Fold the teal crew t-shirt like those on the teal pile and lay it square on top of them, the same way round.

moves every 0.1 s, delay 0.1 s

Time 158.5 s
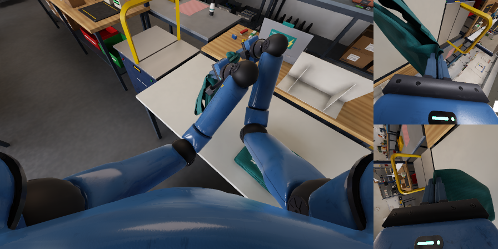C560 R563608415482560578548574453006e562626313 L527608378477562575452426547007e493623295 E500560

B453473500
B455475500
B457476501
B459477501
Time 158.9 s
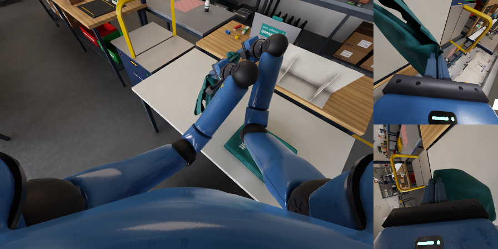C560 R563608415482560578548574453006e561626313 L527608378477562575453426547007e493623294 E500560

B461478500
B464479500
B467481500
B471483500
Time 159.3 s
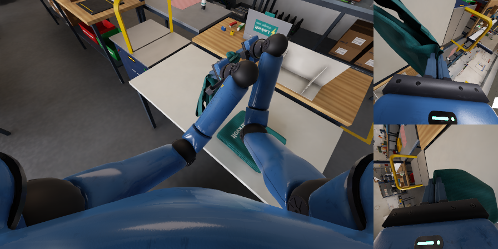C560 R563608415482560578548574453006e562626312 L527608378477562575452426547007e493623294 E500560

B474485500
B477487501
B480489501
B484491500
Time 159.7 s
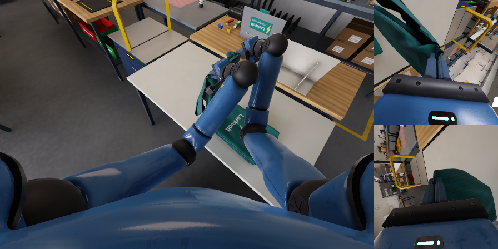C560 R563608415482560578548574453006e562626311 L527608378477562575452426547007e494623293 E500560

B488493500
B492495500
hold
hold
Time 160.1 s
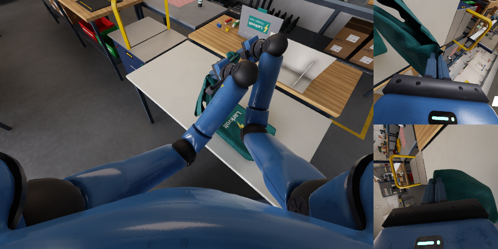C560 R563608415482560578548574453006e563626311 L527608378477562575452426547007e494623293 E500560

hold
hold
L500499499
hold
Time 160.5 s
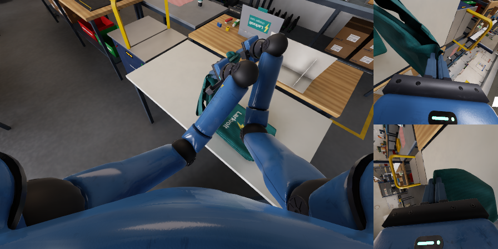C560 R563609414482561577548574453006e564626309 L527609377477562575452426547007e495623291 E500560

hold
hold
hold
hold
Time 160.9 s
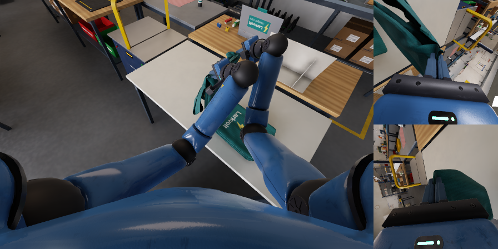C560 R563608415482560578548574453006e563626310 L527608378477562575452426547007e494623292 E500560

hold
hold
hold
hold
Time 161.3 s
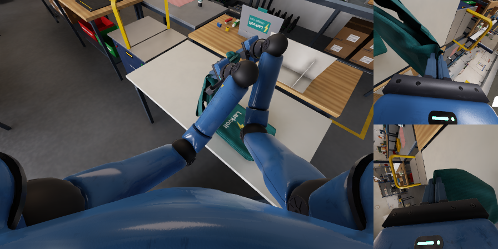C560 R563608415482561577548574453006e563626310 L527608378477562575452426547007e495623292 E500560

hold
hold
hold
hold
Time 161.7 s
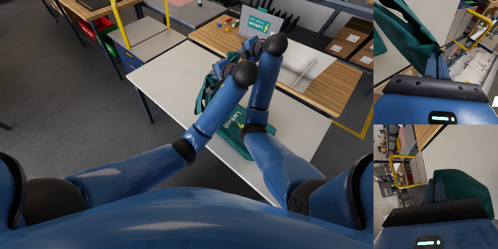C560 R563608414482561577548574453006e563626310 L527608378477562575452426547007e495623292 E500560

hold
hold
hold
hold
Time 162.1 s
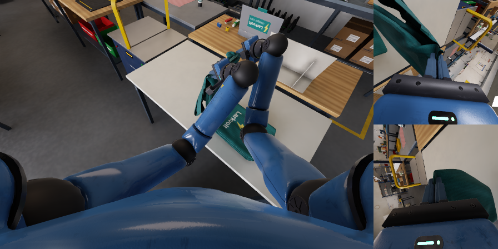C560 R563608415482561577548574453006e563626310 L527608378477562575452426547007e495623292 E500560

hold
hold
hold
hold
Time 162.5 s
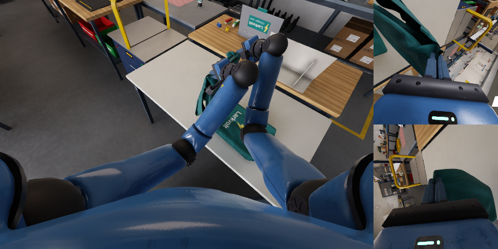C560 R563608415482561577548574453006e563626310 L527608378477562575452426547007e495623292 E500560

hold
hold
hold
hold
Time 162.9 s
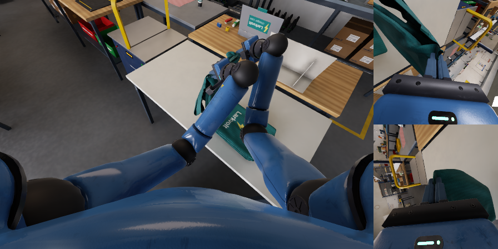C560 R563608415482561577548574453006e563626310 L527608378477562575452426547007e495623292 E500560

hold
hold
hold
hold
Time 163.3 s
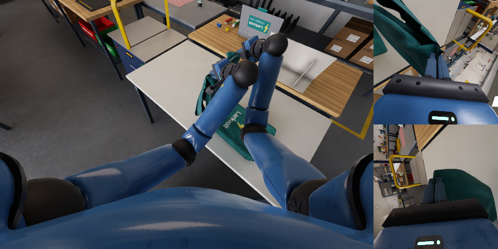C560 R563608415482561577548574453006e563626310 L527608378477562575452426547007e495623292 E500560

hold
hold
hold
hold
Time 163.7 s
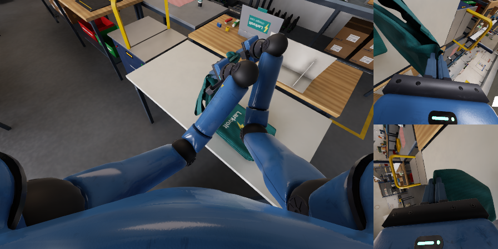C560 R563608415482561577548574453006e563626310 L527608378477562575452426547007e495623292 E500560

hold
B502501500
B506503500
B512505500
B518508500
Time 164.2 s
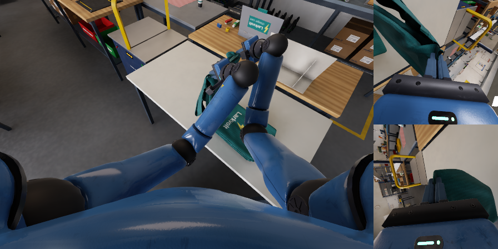C560 R563608415482560578548575454006e563626310 L527608378477562575453426547007e494623292 E500560

B523510500
B526512500
B528513501
B530514501
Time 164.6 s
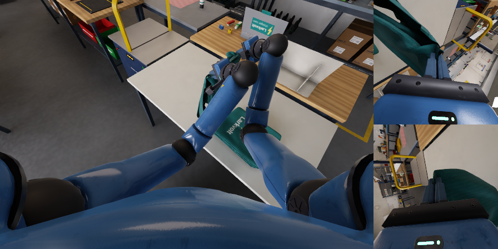C560 R563609414482561577548574453006e564626308 L527608378477562575452426547007e495623290 E500560

B529513500
B527512500
B524511500
B521510500
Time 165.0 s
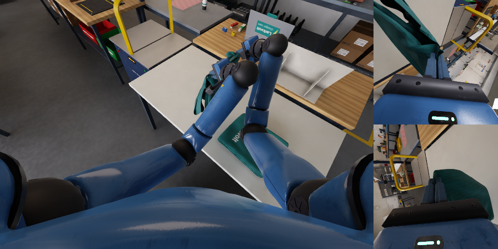C560 R563609414482561577548574453006e564626308 L527609378477562575452426547007e495623290 E500560

B516507500
B511504500
B505502500
hold
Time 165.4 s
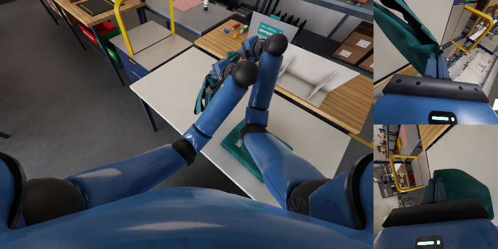C560 R563609414482561577548574453006e564626309 L527609377478562575452426547007e495623291 E500560

hold
hold
hold
hold
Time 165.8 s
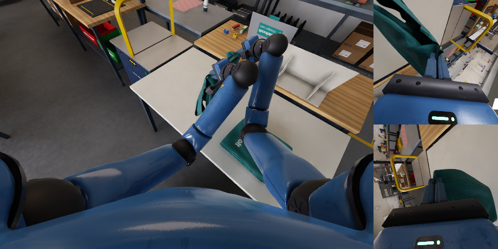C560 R563608415482560578548574453006e563626311 L527608378477562575452426547007e494623292 E500560

hold
hold
hold
hold
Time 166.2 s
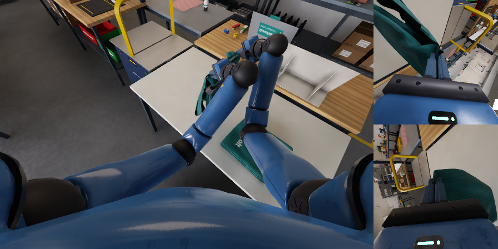C560 R563609414482561577548574453006e563626310 L527609378477562575452426547007e495623291 E500560

hold
hold
hold
hold
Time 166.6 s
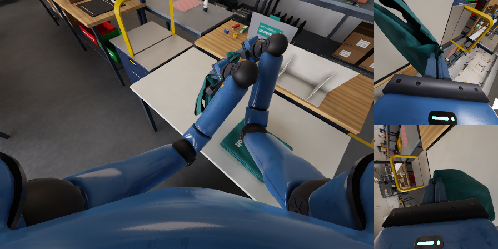C560 R563608415482560577548574453006e563626310 L527608378477562575452426547007e495623292 E500560

hold
R493500506 L493499506
R487500512500501500500 L486500512
R483500515 L483501516
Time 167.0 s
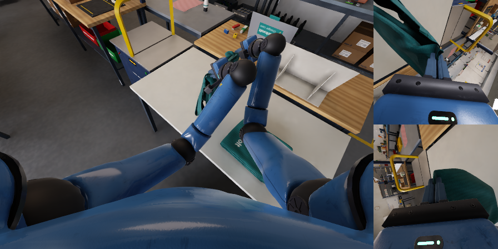C560 R560609417482561577548574453006e562625311 L525608380477562575452426547007e494623293 E500560

R483501516500500501500 L482501517
R483501516 L482500516
R484500515 L483500515501500501500
R484501515 L484501515
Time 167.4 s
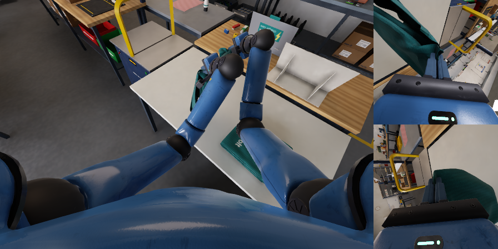C560 R554609423481561577547575453006e559622314 L517609387477562575452426547007e490623296 E500560

R484501515 L483501516
R482501516 L482502516
R482502517501500501500 L482502516
R482502517 L481502517
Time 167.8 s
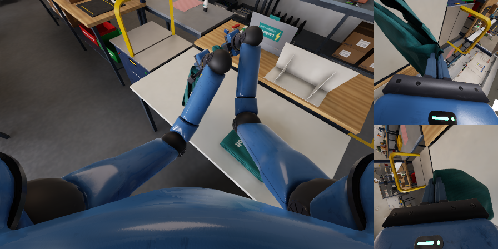C560 R546610431481561577547575453006e555618318 L510610394477562575453425547007e486623299 E500560

R481503516 L481502517501500501500
R481502517 L481502517
R480503518500499501500 L480503518
R479503520 L478503520
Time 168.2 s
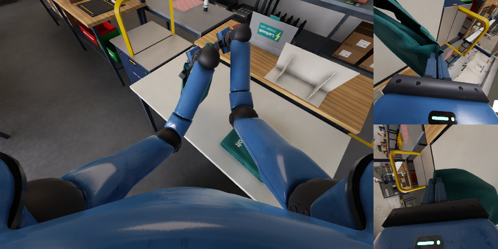C560 R537612439480560577546575453006e551613321 L501612403476561576454424546007e481623303 E500560

R476504521 L476504521
R475505522501500500500 L475505522501501501500
R476506521501500501500 L475506521
R479507519501500501500 L478507518501500500500
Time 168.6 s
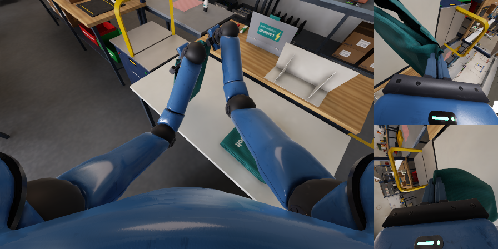C560 R527614449479560577546576454006e546604326 L491614412476560576455424546007e475622307 E500560

R482508516 L482508515
R487509510 L488509510
R494510504500499501500 L493511504
R501515497499498501500 L500515497
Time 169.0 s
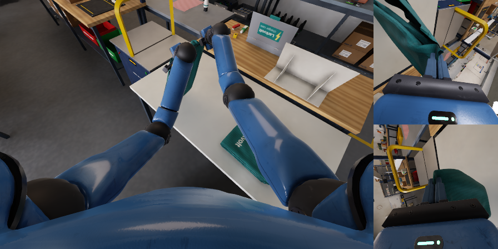C560 R520619455478560577546576454006e542594330 L484618418477560576454424546007e471622309 E500560

R507519492498498500500 L506519492499499500500
R510524488497498499500 L511523488498499499500
R513525486497498499500 L514526485497499498500
R514525485497498499500 L513525485498499498500
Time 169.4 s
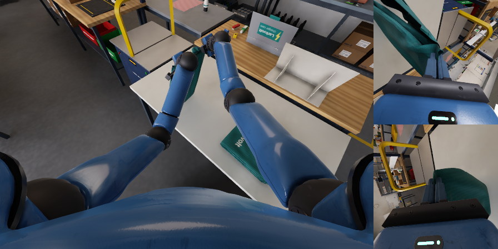C560 R523628451476563574548574453006e544598329 L486628415476562575453425547007e471625306 E500560

R513524486497498500500 L512523486498500499500
R512522487498499500500 L513521486498500499500
R513521487498499500500 L513521486
R513521486497498500500 L514521486499500499500
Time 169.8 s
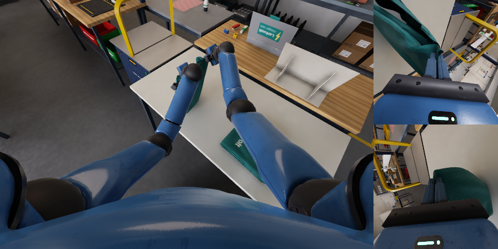C560 R528639445475566571549572451006e547608324 L492638409477565573451428549007e472630301 E500560

R514520486 L514521486498500498500
R514520486498499500500 L514520486
R514521485498498499500 L514520485499500499500
R514520485498498499500 L513520485499500499500
